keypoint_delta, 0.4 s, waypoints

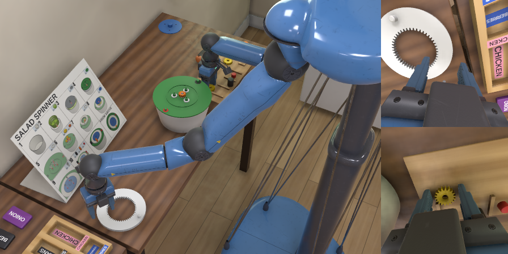R 80 1436 1531, 0 100 0, 50 0 87, 52. L -283 1401 915, 0 100 0, -86 0 -51, 56. Base. Camera 1458, 0 74 67, 100 0 0

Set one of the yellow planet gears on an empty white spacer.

R500500499523500541478500462 L500500500
